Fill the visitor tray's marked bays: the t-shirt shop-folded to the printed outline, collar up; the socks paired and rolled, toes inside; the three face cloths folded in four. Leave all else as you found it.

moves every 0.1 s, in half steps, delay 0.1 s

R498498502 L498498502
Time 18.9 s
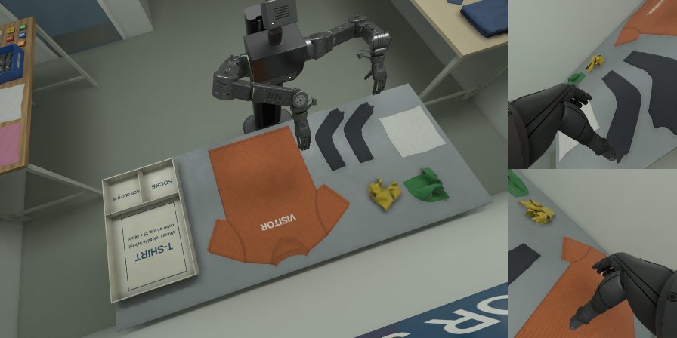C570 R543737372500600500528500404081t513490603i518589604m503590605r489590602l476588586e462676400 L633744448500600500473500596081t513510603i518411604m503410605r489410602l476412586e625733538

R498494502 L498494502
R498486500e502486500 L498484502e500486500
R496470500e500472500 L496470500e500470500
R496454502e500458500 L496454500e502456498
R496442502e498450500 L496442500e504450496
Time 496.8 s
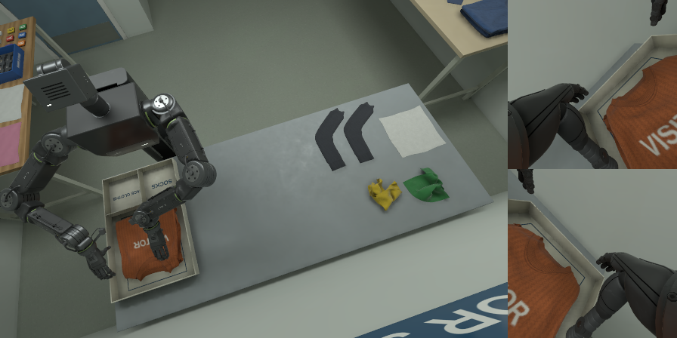C570 R328759241503600493541492409081t513477597i518601597m503602598r490602595l476599577e251711301 L382759259501600492480508598081t512522596i518399597m503398598r489398595l477402578e441690315

R477444551498506498500 L493446555498496498500e498432500
R477452551498504498500 L493452553498496500500e490430499
R480462544498504498500 L495462549498496500500e486438499
R483472536 L496470541e484444500
R490482523 L499484526500498498500e488460499
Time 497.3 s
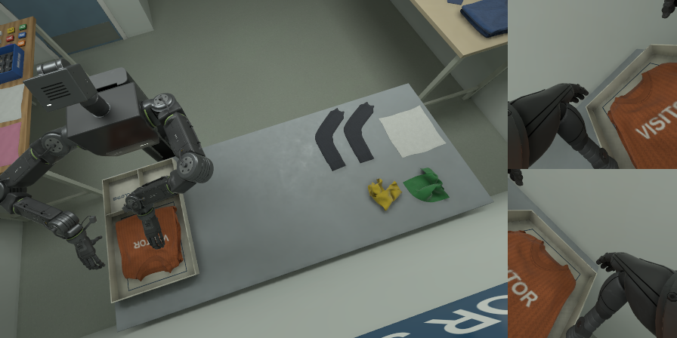C570 R323749250504599491538490408081t513477596i518601597m503602598r490602595l476599577e243703307 L381749269502599490477511597081t512523596i518399597m503398598r489398595l476402578e441677316

hold
hold
hold
hold
B500502500
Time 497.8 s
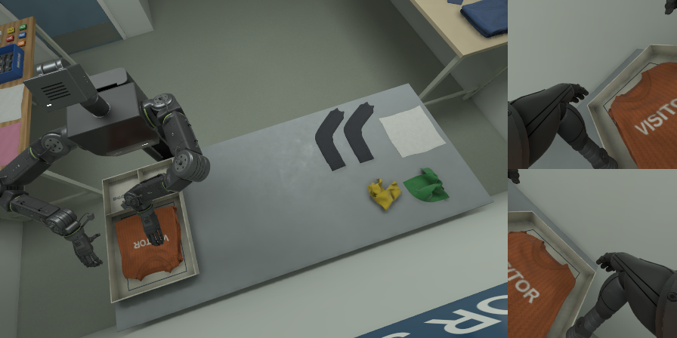C570 R321747252504599491537490408081t513477596i518601597m503602598r490602595l476599577e241700308 L381747271503599490476511597081t512523596i518399597m503398598r489398595l476402578e440672316

B499506501
B498511501
L504498504 B497516502
B497520502
B496525503
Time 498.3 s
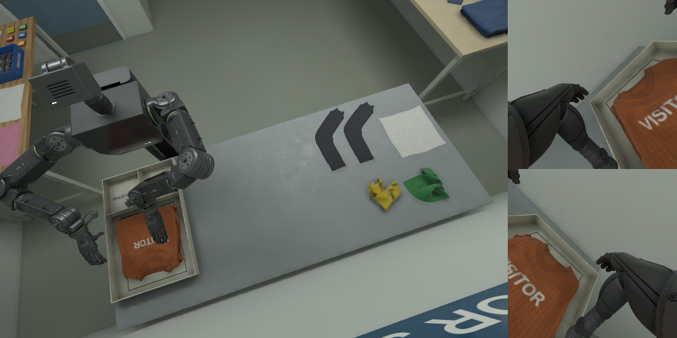C570 R326747255504599491537490408081t513477596i518601597m503602598r490602595l476599577e245701310 L386747274503599490476511596081t512523596i518399597m503398598r489398595l476402578e444672318

B495529503
B494533504
B494537505
B493541505
B492544505
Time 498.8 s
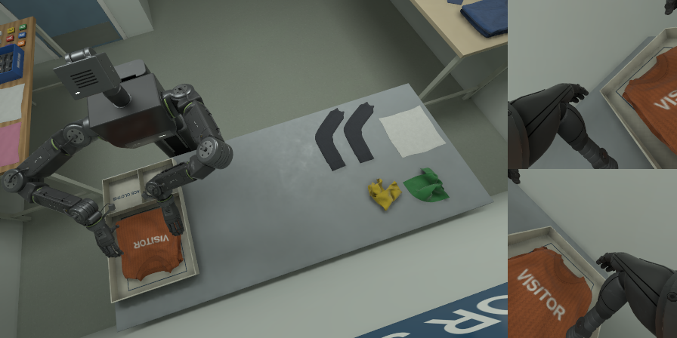C570 R344747262504599491539490408081t513477596i518601597m503602598r490602595l476599577e261701316 L403747283503599490474511596081t512523596i518399597m503398598r489398595l476402578e459672327

B491548505
B491552506
B491555507
B490558507
B489561507
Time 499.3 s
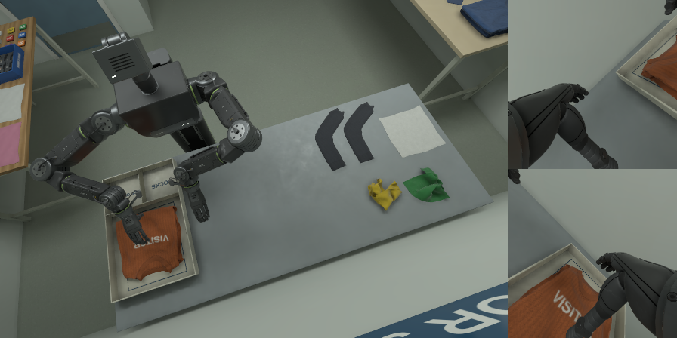C570 R371747276505599491541490409081t513477596i518601597m503602598r490602595l476599577e286701327 L429747297503599490472511596081t512523596i518399597m503398598r489398595l476402578e484672342

B489564507
B489566508
B488568508
B487569508
B487571508
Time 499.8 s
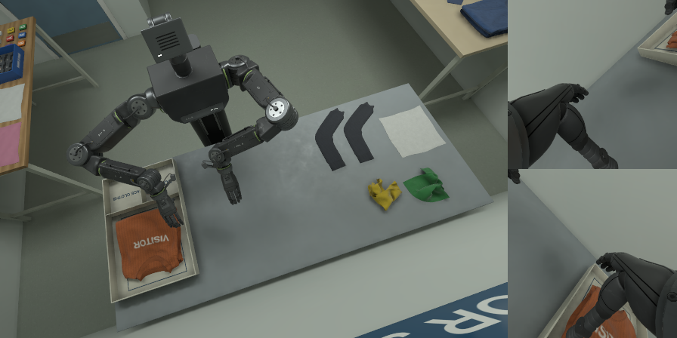C570 R402747291505599491543490410081t513477596i518601597m503602598r490602595l476599577e318701342 L459747314503599490470511595081t512523596i518399597m503398598r489398595l476402578e516672362

B487573509
B487574509
B487575509
B487576509
B487576509
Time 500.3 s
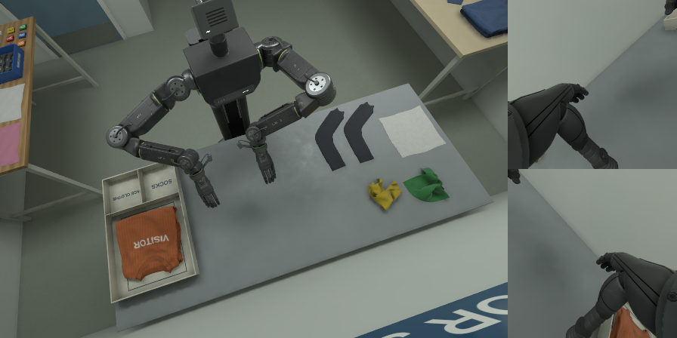C570 R443747314505599491546490412081t513477596i518601597m503602598r490602595l476599577e354700360 L500747339504599490467511594081t512523596i518399597m503398598r489398595l476402578e551672387

B487575509
B487575509
B487575509
B487574508
B487573508
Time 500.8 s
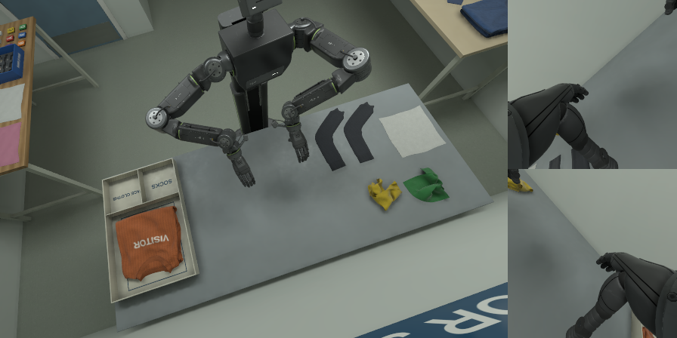C570 R481747337505599491549490413081t513477596i518601597m503602598r490602595l476599577e391700379 L538747364504599490464511592081t512523596i518399597m503398598r489398595l476402578e587672413

B487571508
B487570508
B488568508
B489566508
B489563508
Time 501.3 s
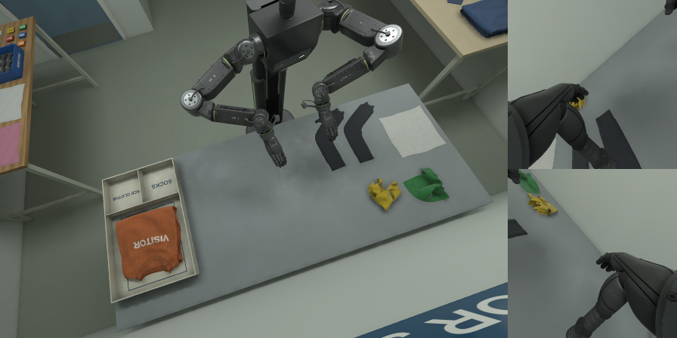C570 R516747359506599491552490415081t513477596i518601597m503602598r490602595l476599577e425700399 L572747388504599490461511591081t512523596i518399597m503398598r489398595l476402578e619672439

R500500502 B489561507
B490558507
B491555506
B491551506
B491548506
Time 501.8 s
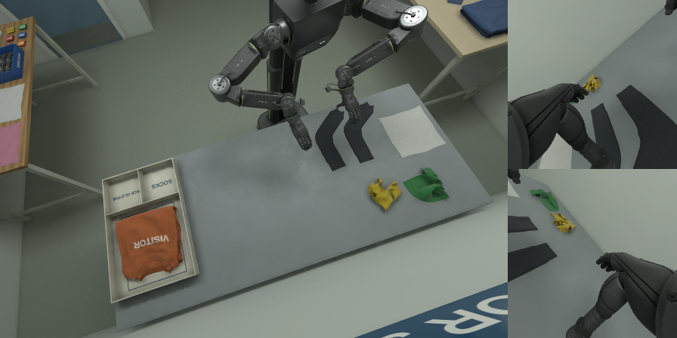C570 R545747379506599491554490416081t513477596i518601597m503602598r490602595l476599577e453700417 L600747409505599490458511590081t512523596i518399597m503398598r489398595l476402578e647672461

B492544505
B493541505
B494537504
B495533504
B495528503
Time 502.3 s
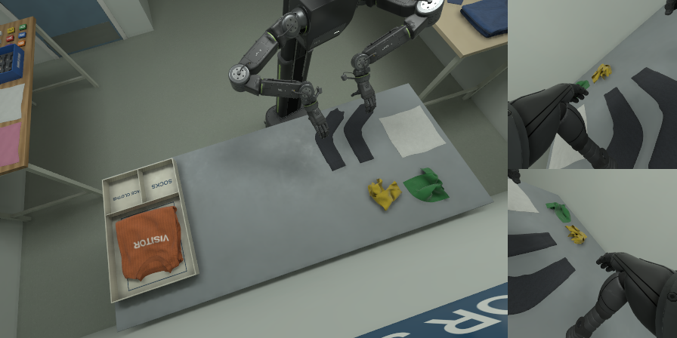C570 R565747393506599492555490417081t513477596i518601597m503602598r490602595l476599577e473700430 L619747424505599490457511590081t512523596i518399597m503398598r489398595l476402578e666672478

B496524503
B497519502
B498515502
B498511501
B499506501
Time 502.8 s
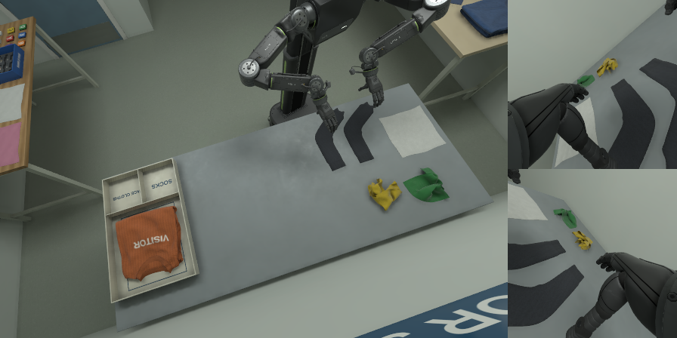C570 R575747400506599492556490418081t513477596i518601597m503602598r490602595l476599577e483700437 L628747431505599490456511589081t512523596i518399597m503398598r489398595l476402578e676672487

hold
hold
hold
hold
hold
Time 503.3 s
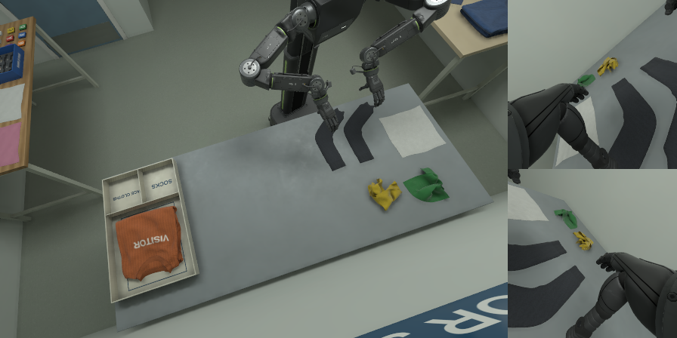C570 R575747400506599492556490418081t513477596i518601597m503602598r490602595l476599577e485700437 L629747432505599491456511589081t512523596i518399597m503398598r489398595l476402578e677672488

hold
Lt500499501i500501501
Lt501496503i500504504m500503502r500501501
Lt501492505i500509506m500507504r500505503l500502502
Lt502490506i500511506m500510506r500508505l500506505
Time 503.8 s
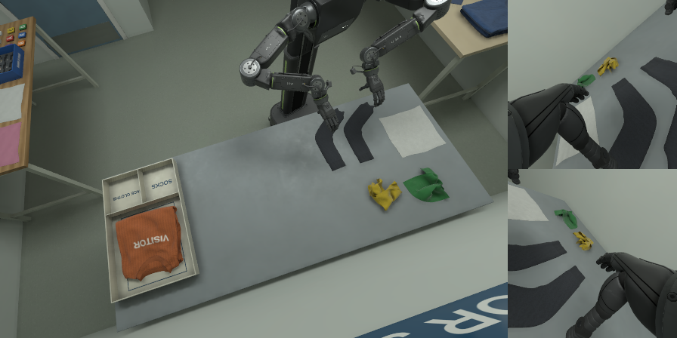C570 R575747400506599492556490418081t513477596i518601597m503602598r490602595l476599577e485700437 L629747432505599491456511589081t513521598i518400599m503400599r489399595l476402578e677672488

Lt500491504i500509504m500509505r500510506l500509507
Lm500506503l500508506
Lt499497501
Lr500502501
hold
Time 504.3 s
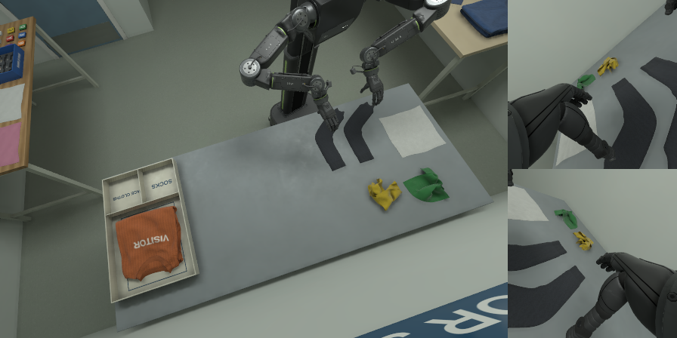C570 R575747400506599492556490418081t513477596i518601597m503602598r490602595l476599577e485700437 L629747432505599491456511589081t513510603i518411604m503410605r489409602l476412586e677672488

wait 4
Rt500502501i500498502m500499501
Rt501506504i500494505m500495503r500497502l500499501
Rt500509506i500488507m500491506r500493504l500495504
Rt500510506i500490506m500490507r500492505l500492507
Rt500507503m500492504r500492505
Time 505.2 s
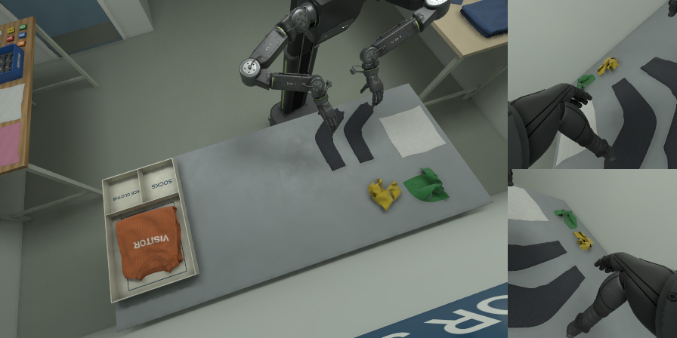C570 R575747400506599492556490418081t513484601i518593602m503596602r490597598l476596580e485700437 L629747432505599491456511589081t513510603i518411604m503410605r489410602l476412586e677672488

Rt500504502r500494504
Rr500496502l500496503
hold
hold
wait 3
R500508502e502512500 L500508502e500512500
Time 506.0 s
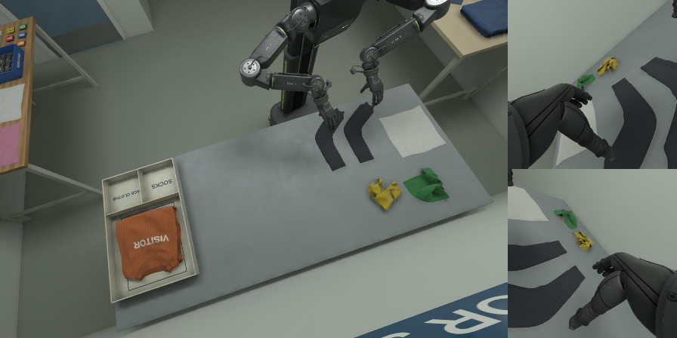C570 R575747400506599492556490418081t513489603i518589604m503590605r490590602l476588586e485700437 L629747432505599491456511589081t513510603i518411604m503410605r489410602l476412586e677672488

R500524502e502528500 L500526502e500528500
R500544504e502544500 L500544504e500546498
R500556504e502552500 L500556504e500554498
R500556502e502552498 L502556502e500554498
R500552502e502554498 L502552502e500554500
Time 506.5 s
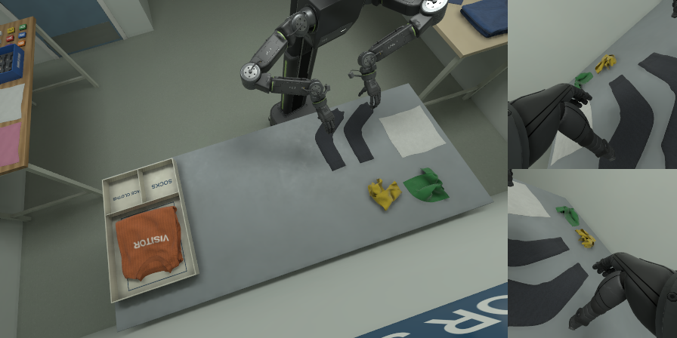C570 R575754400506599492556490418081t513489603i518589604m503590605r490590602l476588586e485706438 L629754432505599491456511589081t513510603i518411604m503410605r489410602l476412586e677678488

R500542502e502552498 L500542502e500546502
Re502538498 L500526504e500532502
hold
hold
R500500504
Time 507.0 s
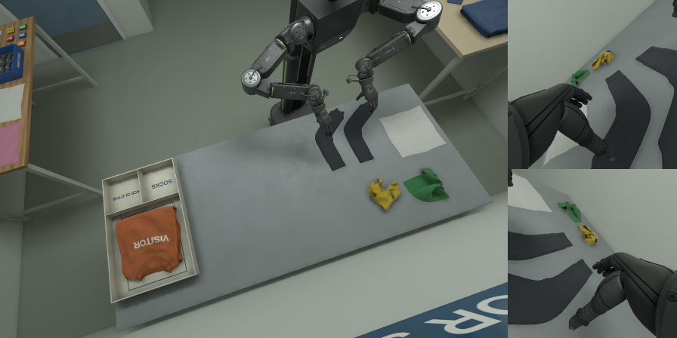C570 R575762400506599492556490418081t513489603i518589604m503590605r490590602l476588586e485716437 L629762432505599491456511589081t513510603i518411604m503410605r489410602l476412586e677687488

hold
hold
hold
L500498502
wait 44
R507500491500502500500t500504501i500499500m500498500r500499500l500499501 L495502507500506500500t500497501i500503501m500502500r500501500l500501500e500494500
R514504479t500511501i500494501m500492500r500493500l501495503 L489504511500512500500t500489501i500511501m500507500r500507500l500505503e496488498
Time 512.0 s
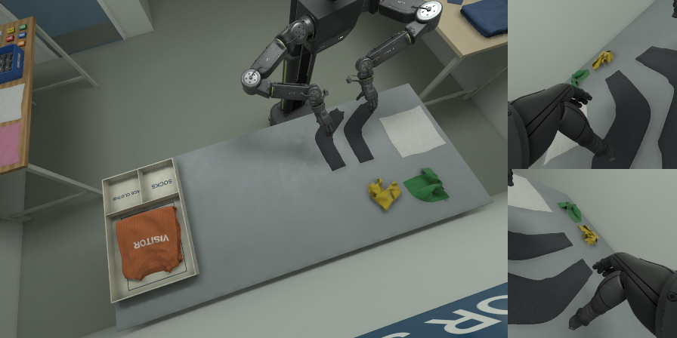C570 R575762400506599492556490418081t513489603i518589604m503590605r490590602l476588586e485716437 L629762432505599491456511589081t513510603i518411604m503410605r489410602l476412586e677687488

R523508464502504502500t499516501i500488501m500487500r500488500l501491505 L481508516502520500500t500484501i500516501m500513500r500512500l500508504e498490500
R528512453502506502500t499513501i500486501m500487501r500488500l501491504 L478510518502526502500i500513500m500513500r500512500e500496502
R533514445502508502500t500512500i500488500m500487500r500488500l500491504 L472514521504532502500t500489500i500511500m500512500r500512500l500507503
R536516440500510502500t500512500i500489500m500488500r500488500l500491502 L470516521504534502500t500488500i500512500m500512500r500512500l500508502
R536518440500510502500t500510500i500489500m500488500r500488500l500488501 L468520523504536502500t500488500i500512500m500512500r500512500l500512502
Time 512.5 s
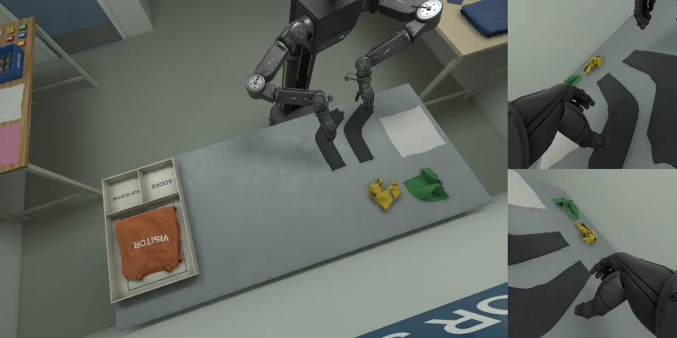C570 R580764392505600493553492416056t512506605i518574606m503574605r490576602l477578591e491720433 L625764434503600491470509595055t513494604i517428605m503425605r489424602l476421590e677685488

R537520442500510502500t500500499i500498500m500498500r500493500l500492500 L470520521502538502500t500495500i500505500m500511500r500511500l500514501
R533522445502510502500t501511498i500494499m500497499r500494500l500493500 L470522521502538502500t500497500i500504500m500505500r500505500l500505500
R531524449502510502500t500500499i500497500m500498500r500498500l500499500 L472524521502538502500t500501500i500501500m500499500r500504500l500504500e504508502
R529524451500510502500t500503500i500495500m500495500r500496500l500496500 L474526519504538502500t501491498i500506499m500501499l500502500e502506500
R528524455500510502500t500500501 L474526519504538502500t500499500i500501500m500502500l500502500e496506496
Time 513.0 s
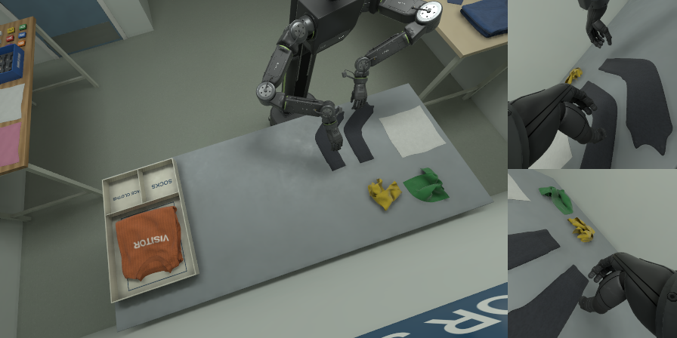C570 R587770379503600495547495412033t513518604i518564605m503565605r490563602l477565592e503727428 L618769439501600493498507600034t513484605i517439605m504437605r489437602l476434592e678688488

R524526457500510502500t501515497i500492498m500497499l500498500 L475526516504536500500t500493499i500504500l501502500
R522528460502508500500t500500501i500499500m500499500 L475528516504536500500t501486496i500507498m500505499
R522530462502508500500t500508498i500495499m500497499 L477530514504538500500t500501500i500498500m500501500
R521532466502508502500t499493501i500503501m500500501 L477534514502538500500
R521534468502508502500 L479536512502538500500
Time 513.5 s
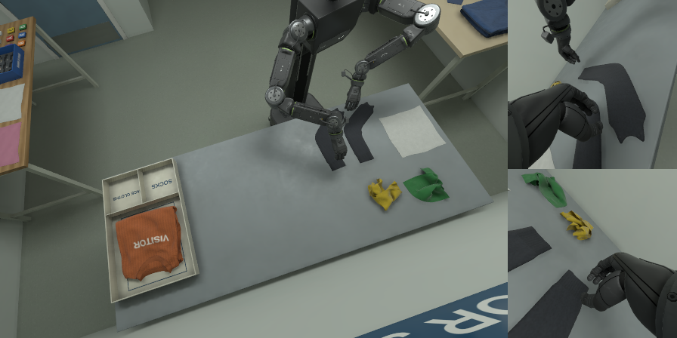C570 R593776369502600497541497409024t513522604i518559605m503560605r490561602l477563592e514731425 L612776442499600497526503596016t513472602i517445604m504441604r489439602l477437592e677689487

R519536470502508502500 L479536512504536500500e495522492
R516534474502508502500 L481534510504534498500e495524492
R512532479 L483532510502532498500e500530496
R511526485500506500500 L487528509502526500500e498528496
R507520489500504500500 L491522507502520500500e500522498
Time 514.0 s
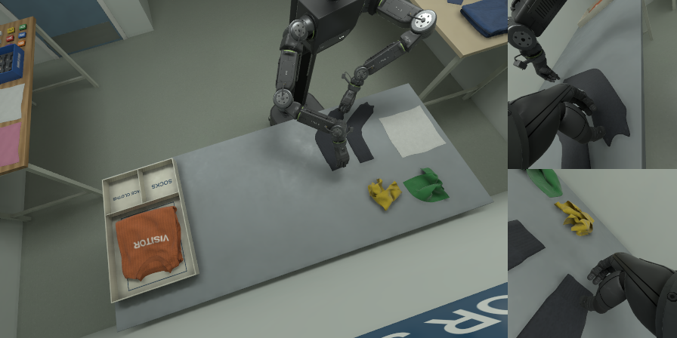C570 R597784362500600500536500407030t512518604i518561605m503561605r490561602l477563592e523734424 L608784444500600499551501586029t513481604i517439605m504440605r489439602l477437592e676694486

R506512495 L496514504e502512500
L498506504500506500500e498504498
hold
hold
hold
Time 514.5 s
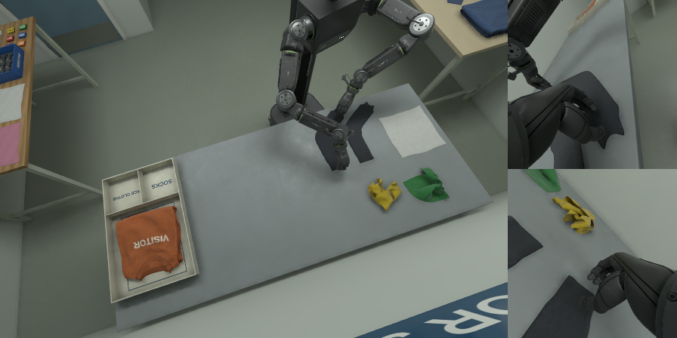C570 R598787360500600500534500406030t512518604i518561605m503561605r490561602l477563592e526735424 L606787444500600500559500581029t513481604i517439605m504440605r489439602l477437592e676697485

R500504502 L502504502
R500510502502500502500 L502510504498500502500
R500518502504500502500 L502520504496500502500
R502524500504500502500 L505526506496500502500
R500528500504500502500 L505528506494500503500
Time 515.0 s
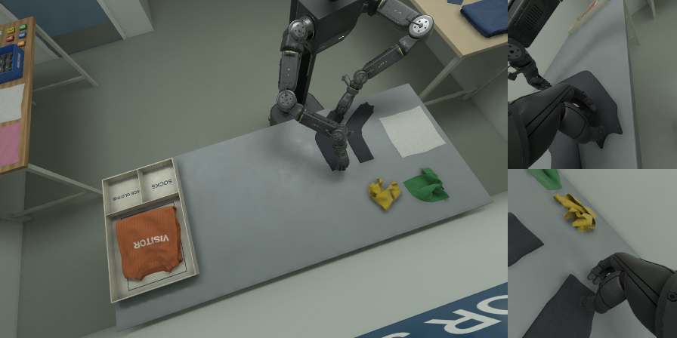C570 R598789360500600501534501406030t512518604i518561605m503561605r490561602l477563592e527736424 L606788444499600499559501581029t513481604i517439605m504440605r489439602l477437592e677700486

R500528500504500502500 L505528506
R500522502504500502500 L502524504496500502500
R500518502e516498498 L502520504496500502500
R500510502
hold
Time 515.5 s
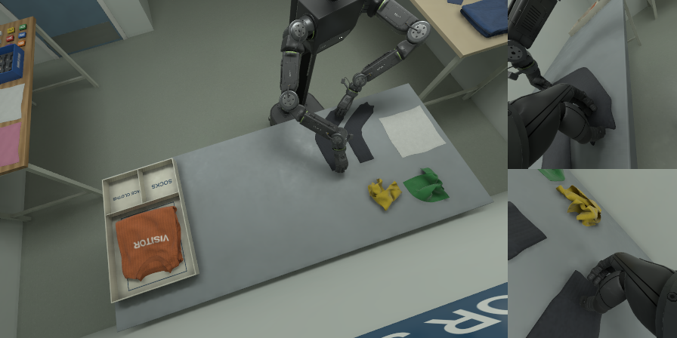C570 R598794360499600504534504406030t512518604i518560605m503560605r490561602l477563592e530737425 L607795445497600496559505580029t513481604i517439605m504440605r489439602l477437592e679708488

hold
R498506502502500502500 Lt500502501
hold
hold
R498506504t500502500i500498500m500498500r500497500l500497500 L498504498t500499500i500502500m500502500r500503500l500502500
R497506506500500500500t500504500i500496500m500495500r500495500l500495500 Lt500496500i500504500m500504500r500505500l500504500
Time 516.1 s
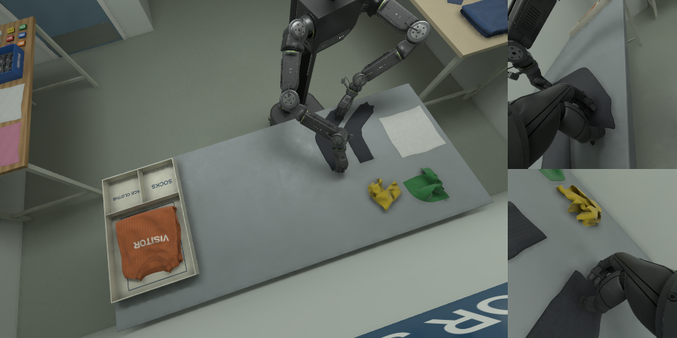C570 R598794360499600504534505406030t512518604i518560605m503560605r490561602l477563592e530736424 L607795445497600496559505581028t513480604i517439605m504440605r489439602l477437592e679708489

R497506508 L496504496502500500500i500504500r500505500
R497506510t500504500m500495500r500495500l500495500 L495504494i500504500m500504500r500505500l500504500
R497506510500500500500t500503500i500495500m500495500r500495500l500495500 L495504492t500495500i500504500m500504500r500505500l500504500
R495506509t500503500m500495500r500495500l500495500 L495504494t500495500i500504500m500504500r500505500l500505500
R495506509498500500500t500503500i500495500m500495500r500495500l500494500 L495504494500500498500t500494500i500504500m500504500r500505500l500505500
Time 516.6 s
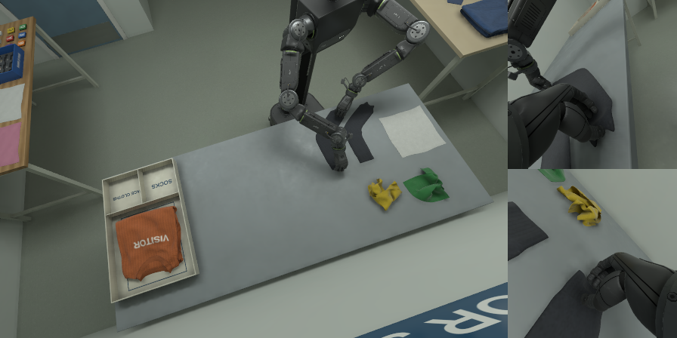C570 R598794361499600504534504406021t512522604i518558605m503554605r490554602l477556592e529737425 L607795444497600497559504581022t512480605i517445605m504445605r489446602l477443592e678707487

R495506511t500503500i500495500m500495500r500495500l500494500 L495504494i500504500m500504500r500505500l500506500
R495506511t500503501i500495500m500495500r500495500l500494500 L495504494502500498500t500493499i500504500m500504500r500505500l500506500
R495506511t500503501i500494500m500495500r500495500l500494500 L495504494t500493499i500504500m500504500r500505500l500506500
R497506510498500500500t500503501i500494500m500495500r500495500l501494500 L495504494t500493499i500504500m500504500r500505500l500506500e496512498
R497506508t500504500i500494500m500495500r500495500l501494500 L496502496502498500500t500495500i500504500m500504500r500506500l500506500e498514500
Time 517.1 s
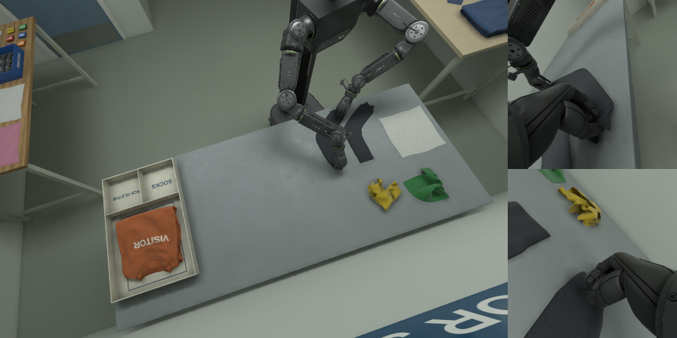C570 R597794362500600502534502406008t513528604i518552606m503547605r490547602l476547592e527737425 L606795443499600498559503580010t512474604i517451605m504452605r489453602l477451592e676706486

R497506506t500504500i500494499m500494499r500495500l501494500 L498502498i500503501m500503501r500506500l500506500e500514502
Rt500504500i500493499m500494499r500495500 Lt500496501i500504501m500503501r500506500l500505500e500504500
Rt500505500i500493499m500494499 Lt500495500i500504500m500504501
Rt500501500 Lt501493500i500506499m500505500
Ri500493498m501497498 Lt501491499m500505500
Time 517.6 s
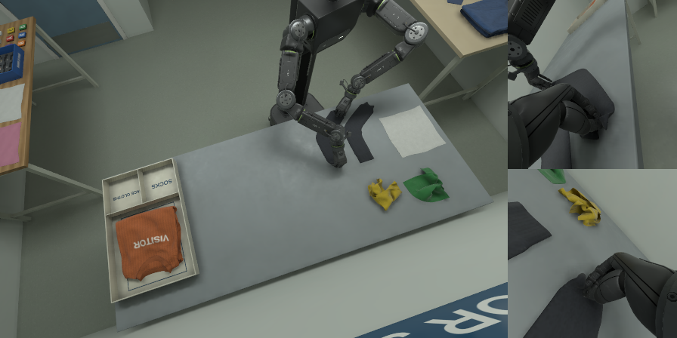C570 R597794363500600501534501406001t512531605i518546606m503543607r490540603l477540592e526737425 L605794442499600499559502581000t512470605i517456606m504457605r489461603l476459592e676708486

Rt500505499i499496499m501496499 Lt501485495i500507497m500503498
Rt502523491i498488495m501492496 Lt504467485i498516493m501508496
Rt505537480i497480490m501487493 Lt507454472i497524487m501512493
Rt507545469i497474485m502484490 Lt508452467i496525485m501513492
hold
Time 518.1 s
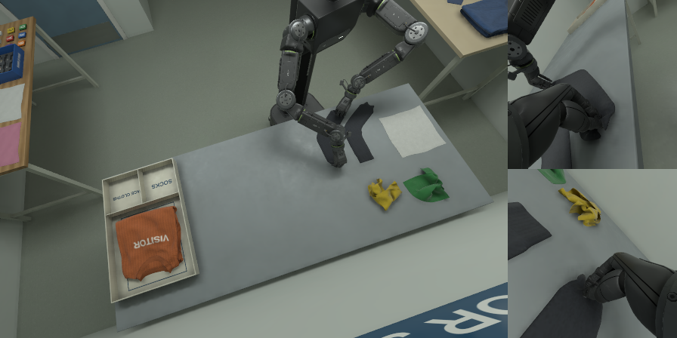C570 R597794363500600501534501406000t512531605i517544606m503542607r490539603l477540592e526737425 L605794442499600499559502581000t513469606i518458605m505459605r489462602l477460592e676708486

hold
Lt507454468
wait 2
R498502502 L500498500
R498496504 L500492500
R498486504 L500484500
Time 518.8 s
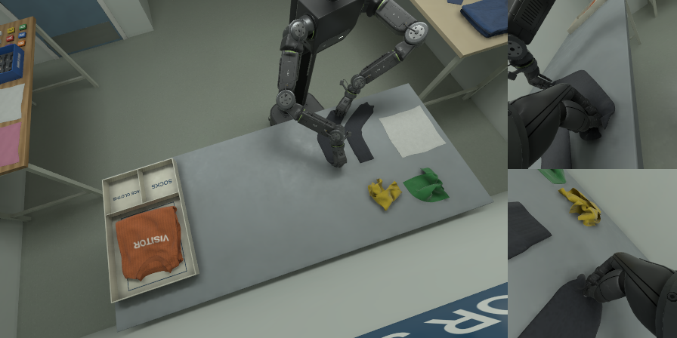C570 R597794363500600501534501406000t513532605i518545606m503542607r490539603l477540592e526738425 L605794442499600499559502581000t513467606i518457606m503460605r489462602l477460592e676708486

R498476504 L500474500
R501466506 L500468502
R501462506498500500500 L500464502500500498500e502472500
R501462506 L500464500e506476503
R501464506 L502464500502500498500e504478502
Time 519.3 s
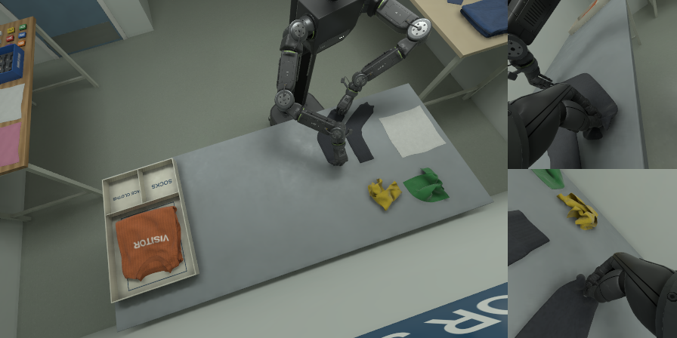C570 R597789364500600501534501406000t513532605i518544606m503543607r490539603l477540592e524736425 L605789442499600499559501581000t513467606i518457606m503460604r489462602l477460592e676703486

R501466506e500494498 L502466500e502474502
R500468504e498488496 L502470500e500472500
R500474504498500498500e497490494 L500474500
R500478504 L500480502
hold
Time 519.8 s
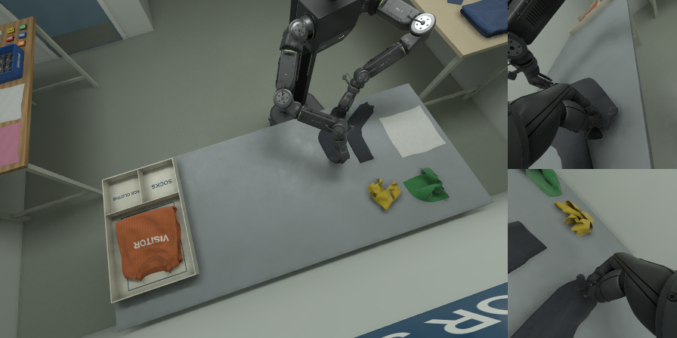C570 R597782364500600500534500406000t513532605i518544606m503543607r490539603l477540592e523733424 L605782441500600500559500581000t513467606i518457606m503460604r489462602l477460592e677698486

L500494502
hold
hold
R504490502 L504492504
R506482501 L507484507
R510472501500502500500 L511474509500502500500
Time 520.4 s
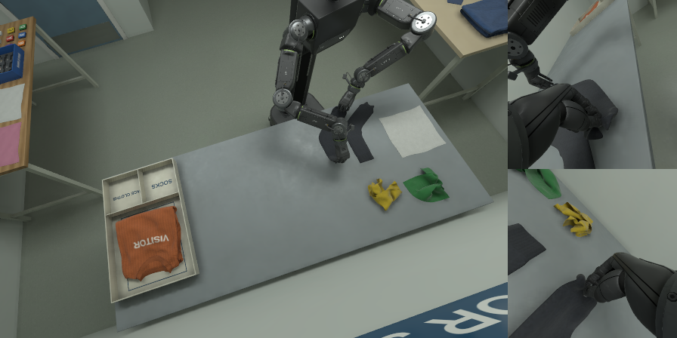C570 R597781364500600500534500406000t513532605i518544606m503543607r490539603l477540592e522733424 L606781441500600500559500581000t513467606i518457606m503460604r489462602l477460592e677696486

R514468503 L515468511
R518466504 L521468512
R522470504 L525470512
R525480506 L529480511
R529488507500502500500 L531490511500502500500
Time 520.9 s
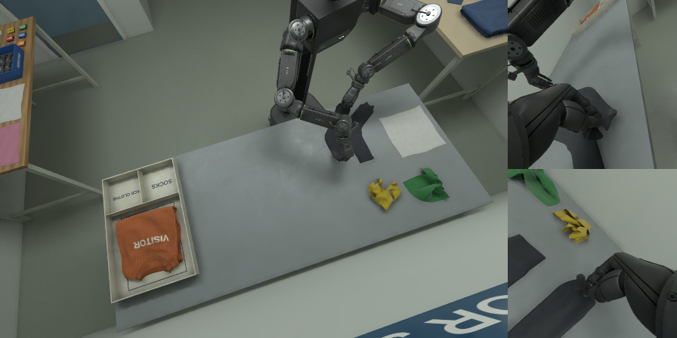C570 R600775364500600500534500406000t513532605i518544606m503543607r490539603l477540592e524731422 L609775443500600500559500580000t513467606i518457606m503460604r489462602l477460592e680690490

R533494509 L537498510
R535498511 L541500512
R539498512500502500500 L545500512500502500500
R540498514 L545498512
R542498514 L547498511500502500500e510472521
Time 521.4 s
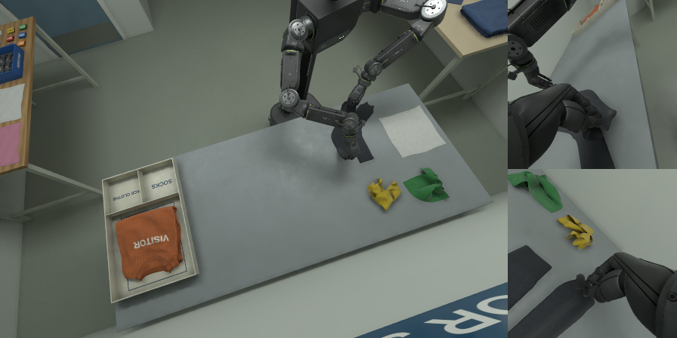C570 R607774366500600500532500405000t513532605i518544606m503543607r490539603l477540592e531732422 L617774445500600500560500580000t513467606i518457606m503460604r489462602l477460592e684687495

R542498514498502500500 L547500511e510472521
R539498512 L545500512500502500500e508474519
R537500512500502500500 L541500510e508478517
R535502513500502500500 L539502510502502500500e505484514
R531506511 L535506509e505488512
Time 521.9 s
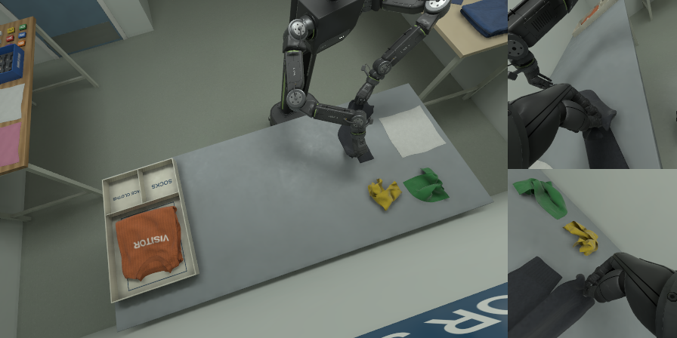C570 R616774368500600500531500405000t513532605i518544606m503543607r490539603l477540592e539732422 L627774447500600500561501579000t513467606i518457606m503460604r489462602l477460592e687682500

R529512511500502500500 L533514509500502498500e507496511
R527518509 L531520509e507506507
R527526509 L531528509500502500500e509516505
R527532507498502500500 L531532509500502500500
R525536510 L529536509
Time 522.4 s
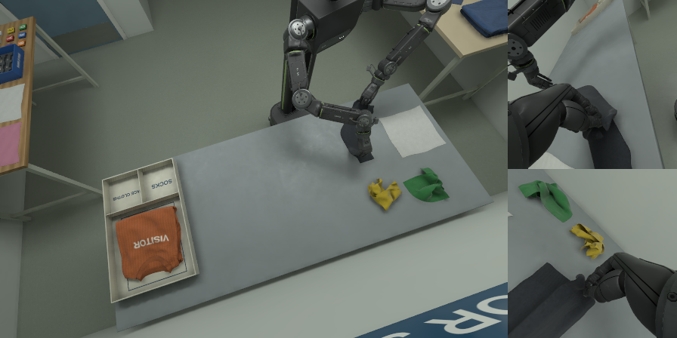C570 R623777370500600500530500405000t513532605i518544606m503543607r490539603l477540592e545733423 L635777448500600500562500578000t513467606i518457606m503460604r489462602l477460592e689682503

R525538510 L529538509500502500500
R525536510500502500500 L529538507
R525534508 L529536507500502500500
R525532508 L529532507
R525530510 L529528509
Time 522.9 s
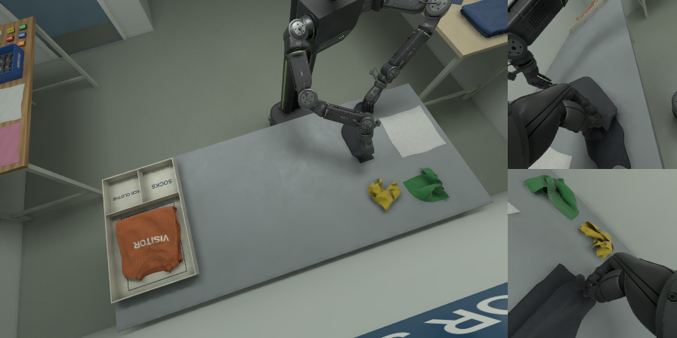C570 R628784371500600500529500404000t513532605i518544606m503543607r490539603l477540592e552736425 L641784449500600500563500577000t513467606i518457606m503460604r489462602l477460592e692687505

R525526510500502498500 L529526509
R523522508 L527524509500502498500
R519518508 L523520506
R515514507 L515514505
L508508503500500500500
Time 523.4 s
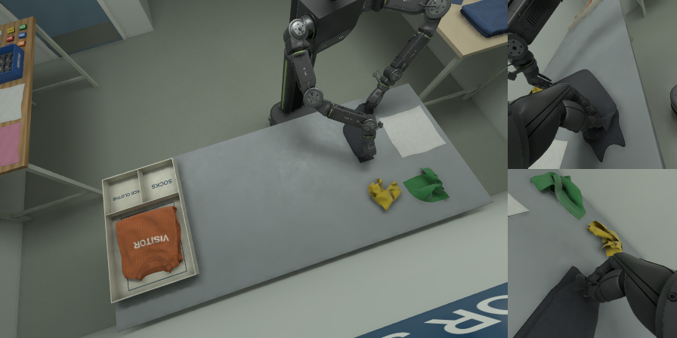C570 R634791373500600500528500404000t513532605i518544606m503543607r490539603l477540592e559738428 L648791451500600500564500577000t513467606i518457606m503460604r489462602l477460592e693691506

hold
hold
hold
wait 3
R496498500 L496500500
hold
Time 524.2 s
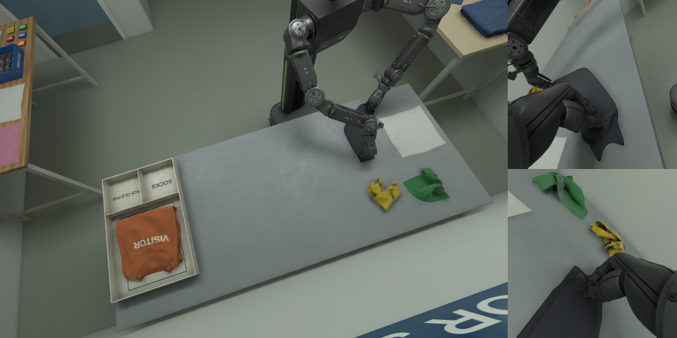C570 R635792373500600500528500404000t513532605i518544606m503543607r490539603l477540592e560738429 L649792451500600500564500577000t513467606i518457606m503460604r489462602l477460592e693691506

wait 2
L498498502
hold
R504500502 L504500500500498500500
R508502501 L508502499
L508502499500498500500
